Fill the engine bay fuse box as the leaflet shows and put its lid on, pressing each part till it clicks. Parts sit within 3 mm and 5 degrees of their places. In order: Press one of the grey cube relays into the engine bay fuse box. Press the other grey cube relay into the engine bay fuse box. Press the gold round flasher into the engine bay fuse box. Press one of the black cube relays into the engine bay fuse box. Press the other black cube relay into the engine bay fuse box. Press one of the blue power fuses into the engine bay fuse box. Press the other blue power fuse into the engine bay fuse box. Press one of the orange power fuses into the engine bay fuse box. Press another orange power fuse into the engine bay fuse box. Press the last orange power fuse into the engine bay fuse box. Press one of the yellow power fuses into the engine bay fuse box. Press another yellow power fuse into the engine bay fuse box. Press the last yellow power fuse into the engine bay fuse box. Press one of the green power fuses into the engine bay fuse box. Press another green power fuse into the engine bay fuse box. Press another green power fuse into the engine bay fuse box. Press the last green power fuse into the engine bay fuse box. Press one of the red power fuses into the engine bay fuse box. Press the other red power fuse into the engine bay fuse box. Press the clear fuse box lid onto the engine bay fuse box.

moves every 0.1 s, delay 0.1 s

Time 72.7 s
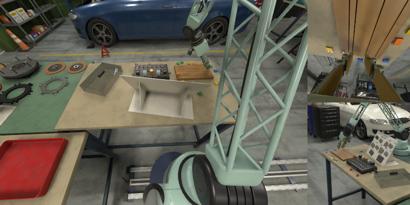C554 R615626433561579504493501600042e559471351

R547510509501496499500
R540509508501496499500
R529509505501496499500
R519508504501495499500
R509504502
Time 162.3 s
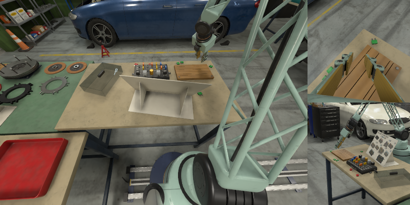C554 R604620449537583542560514421042e564461337

R552516508499494491500
R547518508499493492500
R541519507498492493500
R531516505498492494500
R520514504499493496500
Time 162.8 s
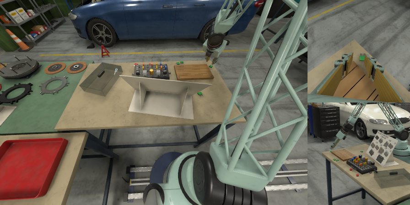C554 R626627452541580545570504429042e575467344

R511508502499496497500
R505504500
hold
R500500500501500500500
hold
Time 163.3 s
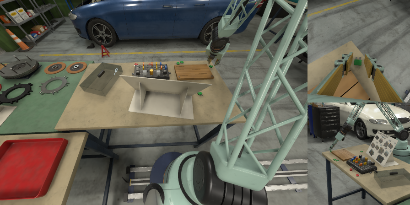C554 R632632453541579546575500434042e579470346

hold
hold
R500506500500499500500
R500512500
R501514500500499500500
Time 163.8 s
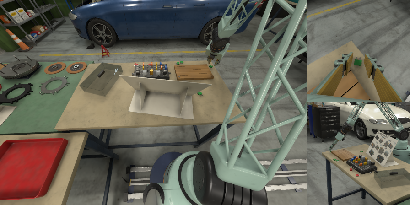C554 R632633453540579546575500434042e580471348

R500510500
R500507500
R499505500
R500502500
hold
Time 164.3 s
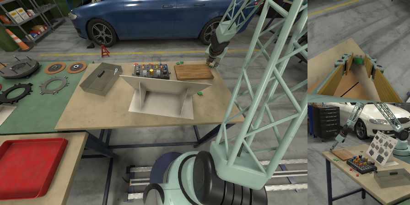C554 R632637453540579547576500435042e580473350

hold
R500501500500500500481
hold
hold
R500501501
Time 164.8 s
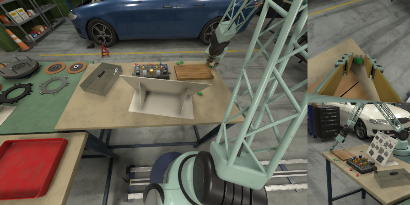C554 R632637453540579547576500435030e580473350

hold
hold
R499499500500500500494
R497491500500502501500
R492480499501504501500
R479473498502508502500
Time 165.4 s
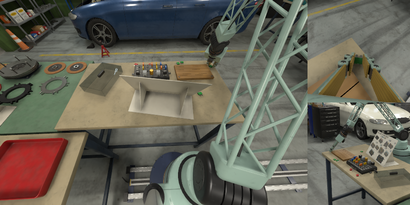C554 R631635453540579546575501433028e578471347

R467472497503511503500
R458475496502511504500
R454477495502510506500
R451480495501509508500
R449483495500508510500
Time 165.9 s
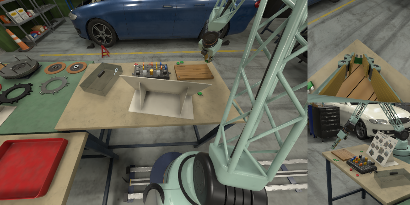C554 R612621451542579544561510422028e564463339

R449486496499507511500
R448488495499507512500
R448490495498506513500
R447491495497506514500
R447493495497506515500
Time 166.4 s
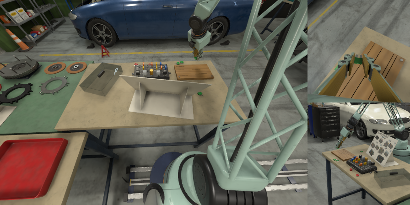C554 R585614449533586538547520414028e554458332

R446495495496505516500
R447496495495505517500
R446497495494505518500
R448500495493506518500
R451501495492506518500
